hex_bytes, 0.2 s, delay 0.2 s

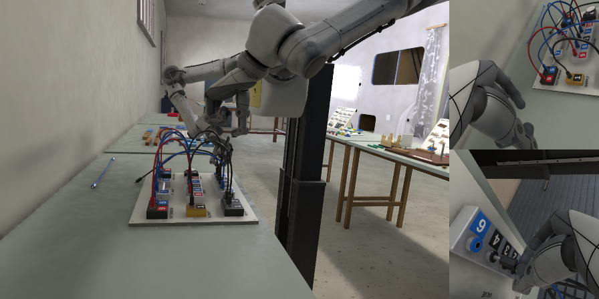R -12 303 1173, -23 65 -72, 97 11 -21, 0, tips 18 43 123, 19 58 124, 7 49 68, -11 46 60. L 10 96 643, 0 100 0, 81 0 -59, 12, tips 16 -30 122, 18 -71 124, 7 -47 80, -11 -43 71. Base. Camera 400, 1 20 98, 100 -5 0

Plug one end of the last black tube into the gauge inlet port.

800800800800800800FFF800800800800800800800800800800800800800800800800800800E0F800800800800800800800800800800800800800800800
